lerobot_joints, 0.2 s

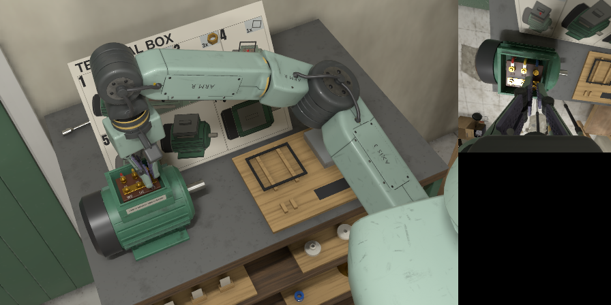R joints -14 111 -70 78 -71 113 -102, 517 441 1047, 0 0 -100, 37 -93 0, 7. Torso joints 582. Base. Camera -112 332 1855, 62 -4 -78, -17 -98 -8
{"j1.pos": -14.1, "j2.pos": 111.5, "j3.pos": -70.0, "j4.pos": 77.8, "j5.pos": -71.5, "j6.pos": 112.9, "j7.pos": -102.3, "grip.pos": 6, "t1.pos": 581.5, "forward.pos": 0.0, "left.pos": 0.0, "turn_left.pos": 0.0}

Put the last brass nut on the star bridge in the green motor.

{"j1.pos": -13.8, "j2.pos": 111.0, "j3.pos": -70.2, "j4.pos": 78.5, "j5.pos": -71.6, "j6.pos": 112.5, "j7.pos": -102.1, "grip.pos": 5, "t1.pos": 581.6, "forward.pos": 0.0, "left.pos": 0.0, "turn_left.pos": 0.0}
